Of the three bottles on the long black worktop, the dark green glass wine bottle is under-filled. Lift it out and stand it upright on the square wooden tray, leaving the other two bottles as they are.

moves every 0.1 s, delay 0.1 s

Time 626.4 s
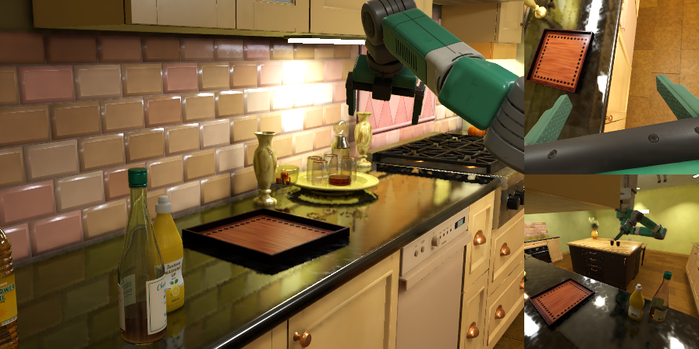C512 R555540546511575565595511471110e582532436

hold
R497501499500498500500
R492501497501495500497
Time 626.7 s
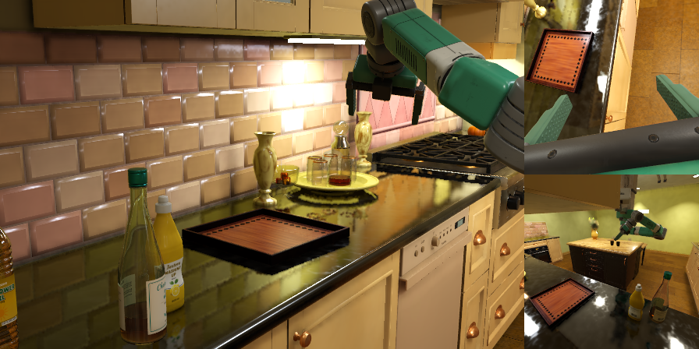C512 R555540546510575565595511472110e582532436

R484503494502491501500
R475504491503486501500
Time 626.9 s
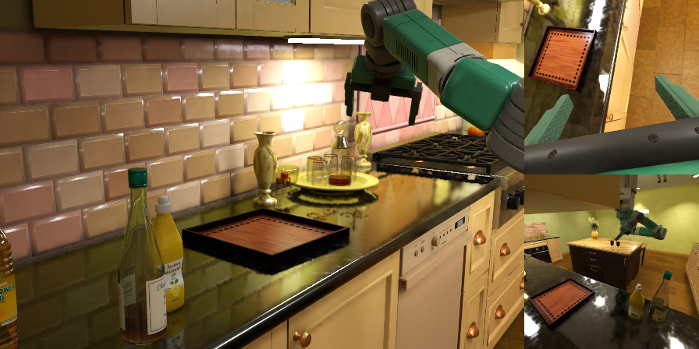C512 R552540545506574567597512478107e583532435

R469505488503483501500
R466505486503481501496
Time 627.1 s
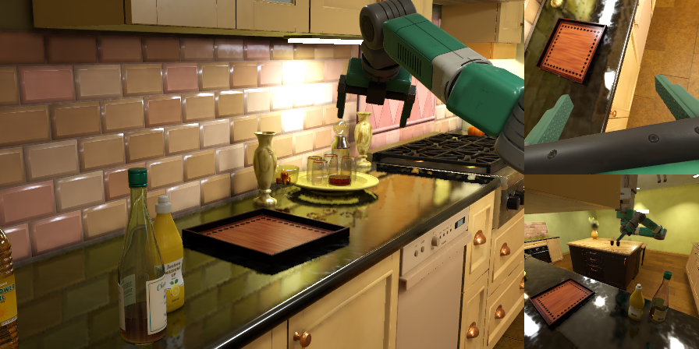C512 R546541543498573569599513489107e586534433

R465506485503480501500
R464506485504479501500e514501491
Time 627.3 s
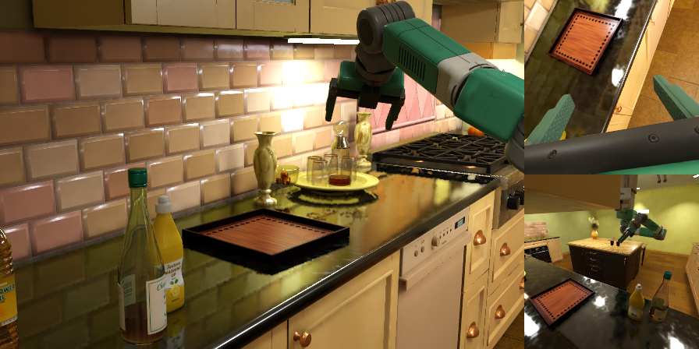C512 R539543540488571569599514503103e588535432

R464505484504479501500
R464505484504479501497
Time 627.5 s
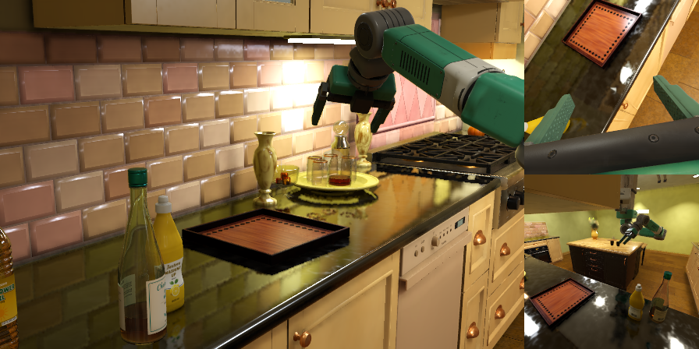C512 R532544537478569569597514518103e591535430

R464504484504479502500
R465504484503480502500
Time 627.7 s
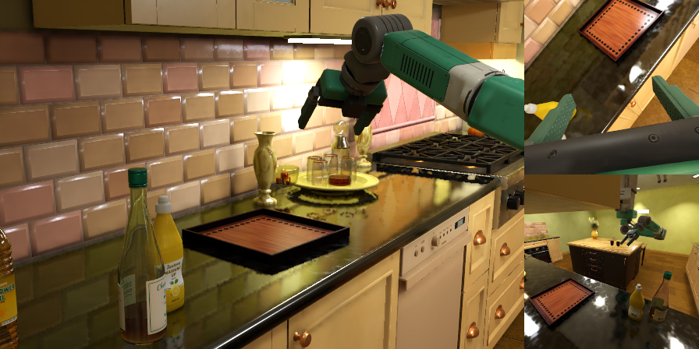C512 R525545533468567567594514532100e592535429

R473503487502484501500e501510500
R487502494e495530508
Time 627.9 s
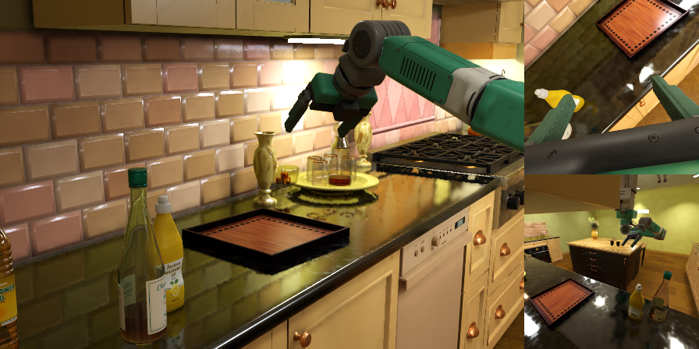C512 R519545530459566564589514543100e593536429

R496501499e490545516
Re488548521
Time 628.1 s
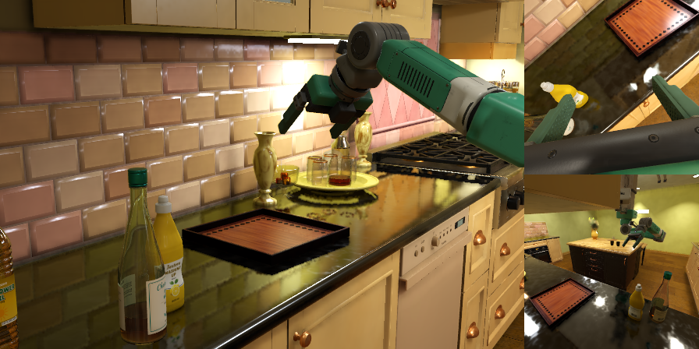C512 R518545530458565563588514545100e591545432

Re488546524
Re488544528
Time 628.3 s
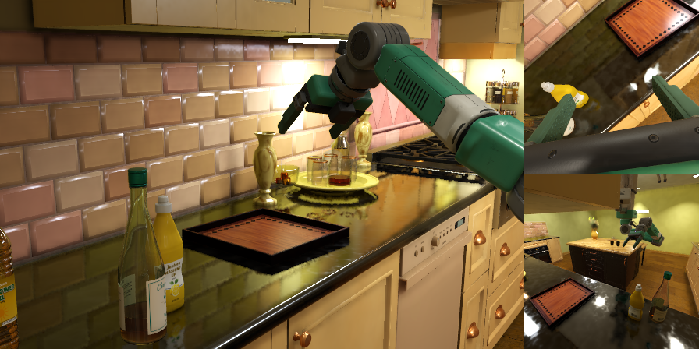C512 R518546530458565563588514545100e588554437

Re488541531
Re488538533
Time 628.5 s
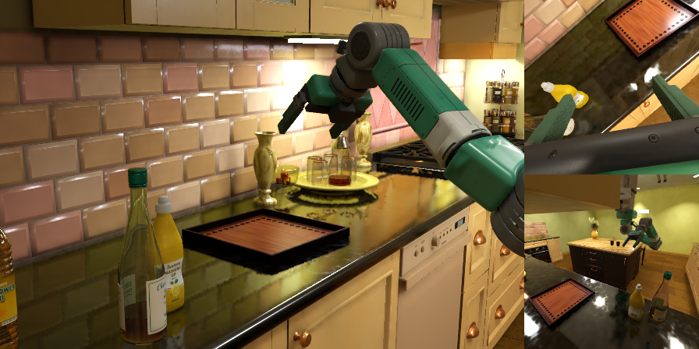C512 R518545530458565563588514545100e586562443

Re488535535
Re489531536
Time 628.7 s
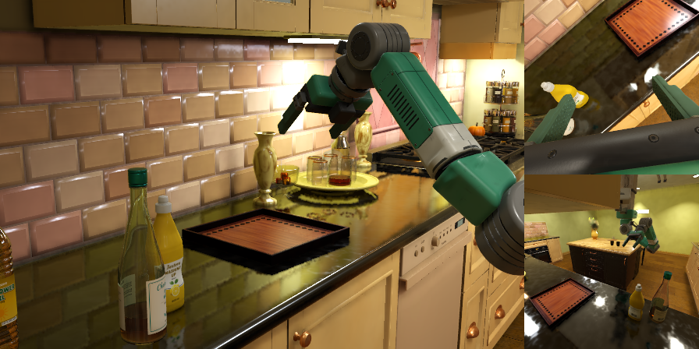C512 R518546530458565563588514545100e584570450

R492501496501495501500e493527533
R478503490502487501497e497518522
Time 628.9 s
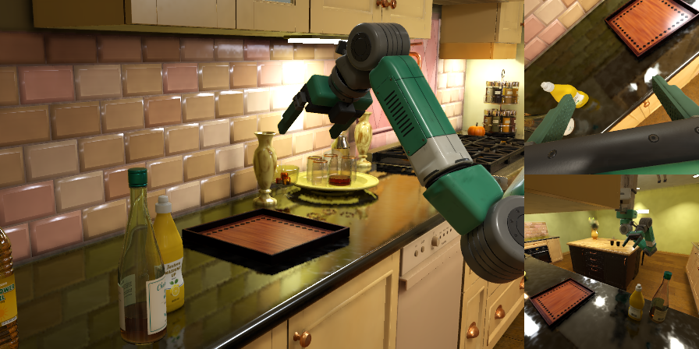C512 R517546529457565563587514547100e582575456

R468504485503482501500
R465504483503480501500e499510513
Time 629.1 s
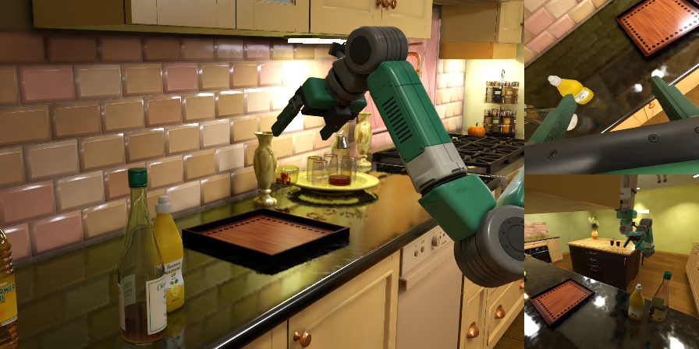C512 R510547527449564558581513557097e582578459

R465504482504479502500e496517527
R465504483504479502496e493522539
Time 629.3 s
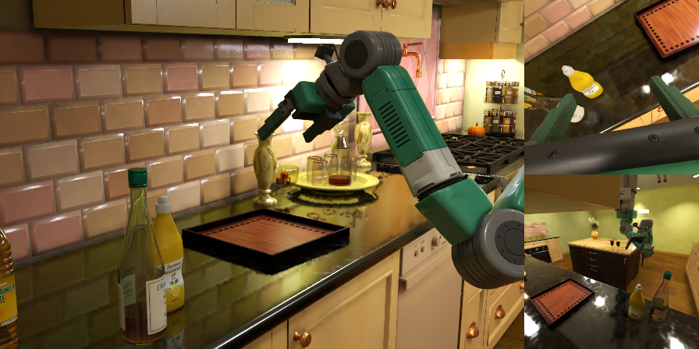C512 R505547524443562554575512565097e582579460

R465505483504479501500e492520543
R464505482503479501500e492515543
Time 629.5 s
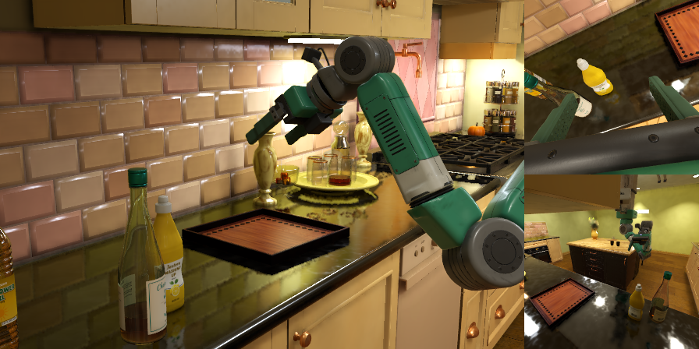C512 R497549519434560545562510578093e580585472

R465505482503479502500e493512542
R465505482503478502497e493510542
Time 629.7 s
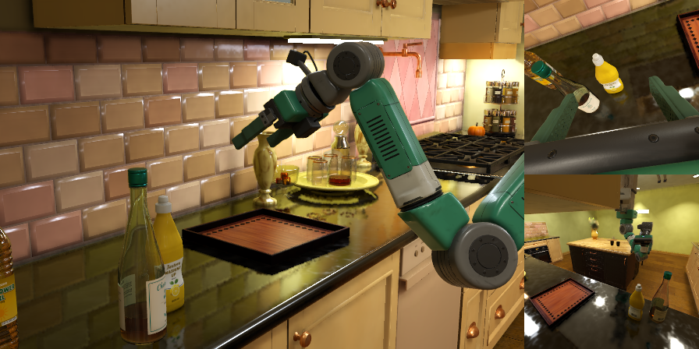C512 R491549516429559539554509584093e579586476

R465506482504478502500e493507542
R465506483503478502500e493504543
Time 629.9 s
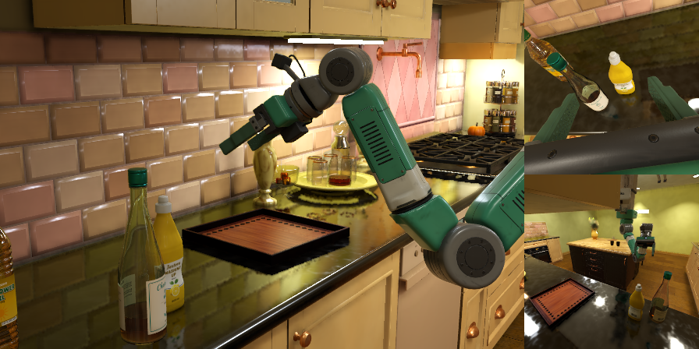C512 R483551512423557528538506593090e577589488

R466506483503479502500e493501545
R466506484503479502497e492497548
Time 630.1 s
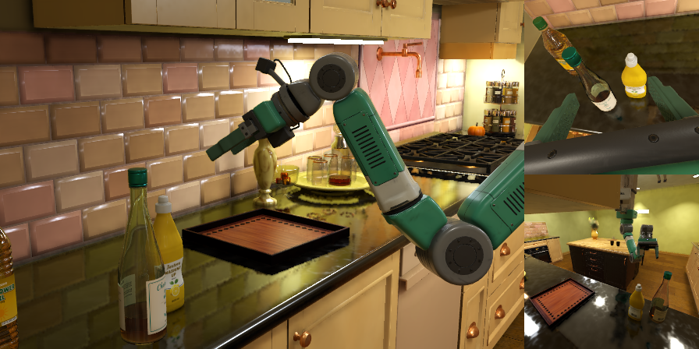C512 R476553508419556518524504597090e575589497

R467507485503480502500e493494548
R468508487503481502500e493491547
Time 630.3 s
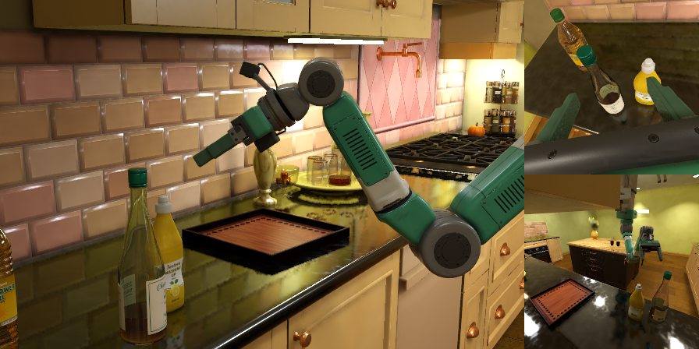C512 R470555505417556508511502599087e574588506

R472508489502486501500e493490538
R477507493501492501500e494490526
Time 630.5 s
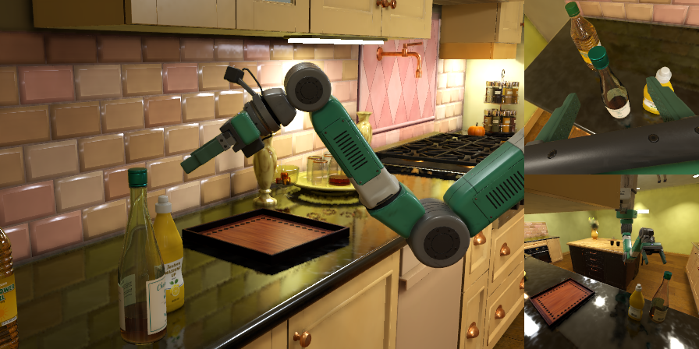C512 R464557503417555501500500600087e572586514

R484504495e495493514
R492500499499499501497
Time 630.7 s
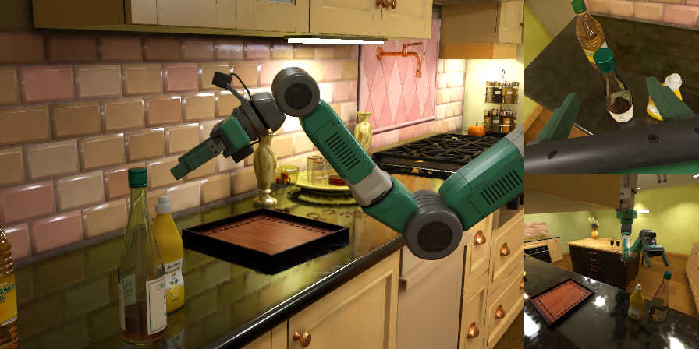C512 R460558502417555498498499600087e571585517

R497498500499500501497
hold
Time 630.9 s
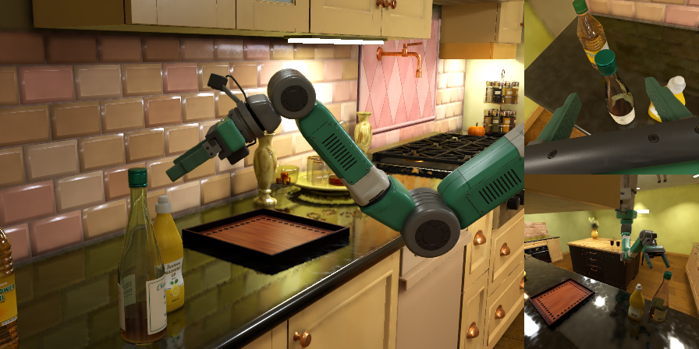C512 R460558502417555498498500600084e571584518

hold
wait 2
R494504500500500500493e499497505
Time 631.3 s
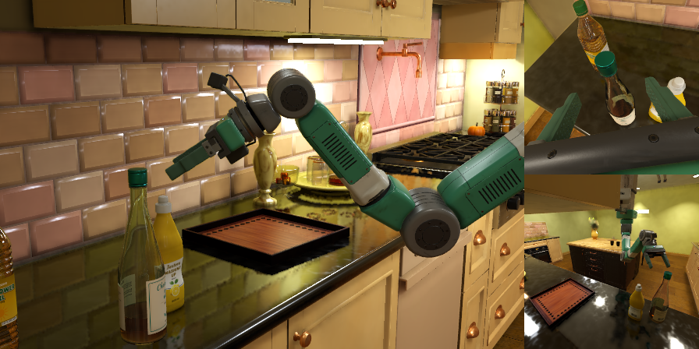C512 R460558502416555498498500600084e571584518

R486509499500500500486e497493511
R475516499e494489515
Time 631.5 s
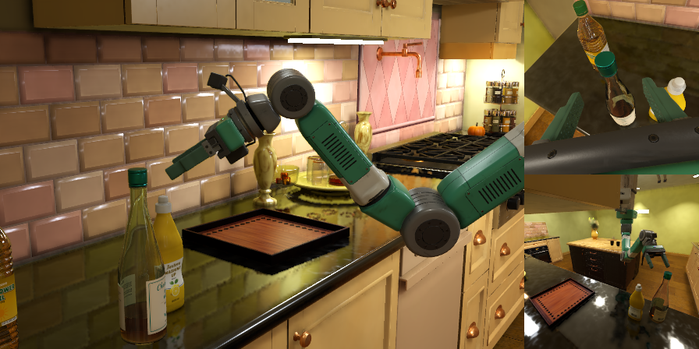C512 R458559502416555498498500600070e570583520

R467521498500500500493e491485515
R464523498e489481515
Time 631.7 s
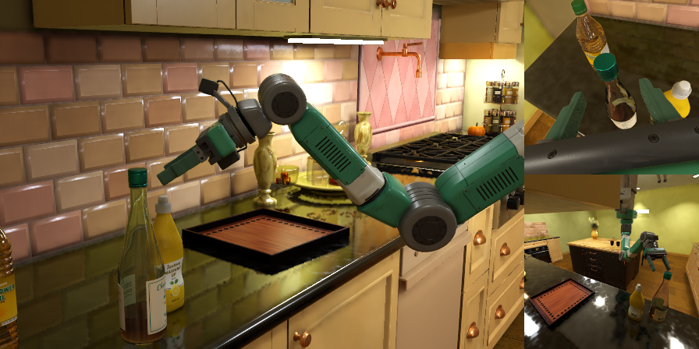C512 R453563501416555498498500600063e569580523

R467521499500500501494e489482509
R475516500
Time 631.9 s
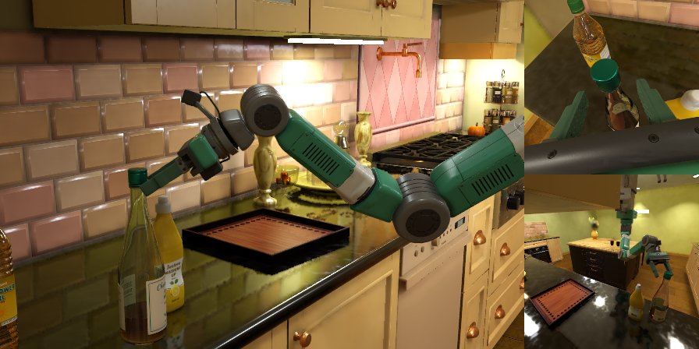C512 R447566501417555498498500600063e567578524

R483512499
R491506499
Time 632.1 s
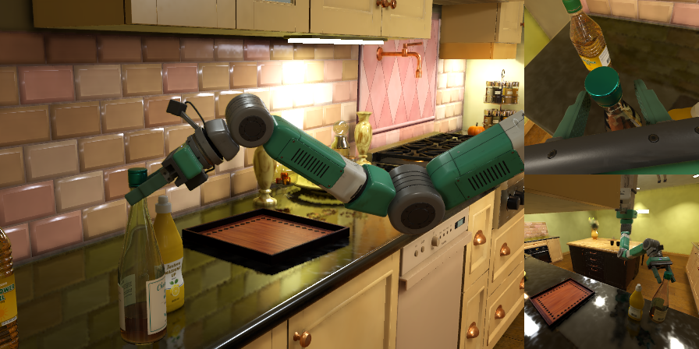C512 R441570501416554498498500600057e565575524

hold
hold
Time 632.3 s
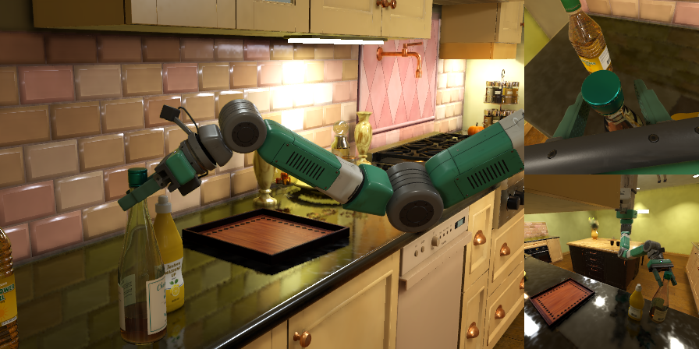C512 R439571501416554498498500600057e565574524

R500500500500500500460
R500500500500500500460
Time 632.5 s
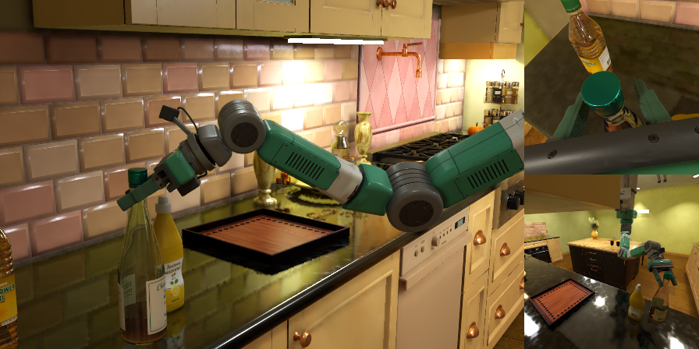C512 R439571501416554498498500600056e565574524

R500500500500500500460
R500499500500500500472
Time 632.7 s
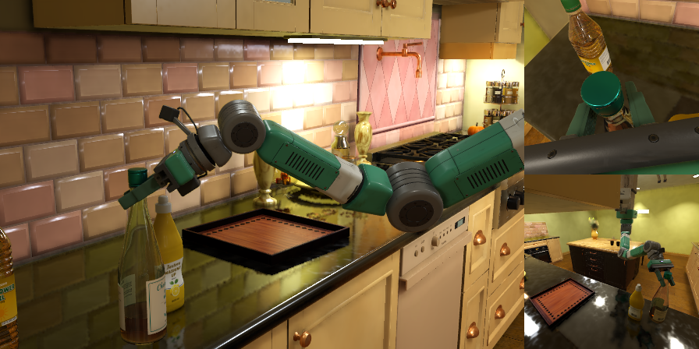C512 R439572501416554498498500600028e565574524

hold
R499493500
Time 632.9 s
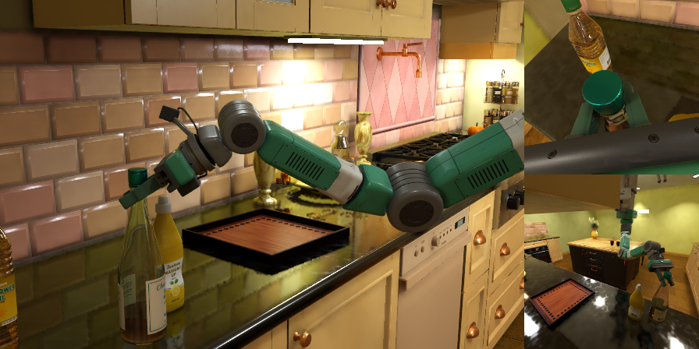C512 R439572501416554498498500600028e565574524

R500486500
R499474500
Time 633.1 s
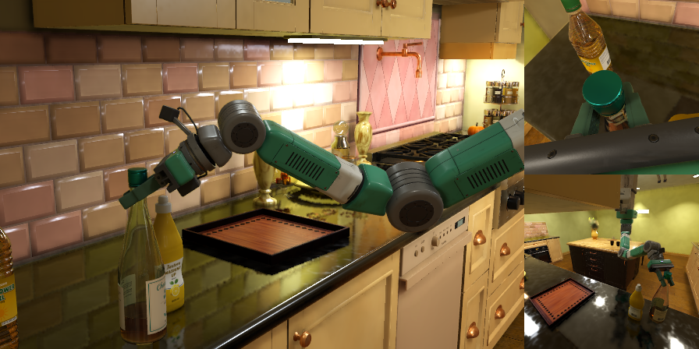C512 R439571501416555498498500600028e564573524

R499469500
R500470500
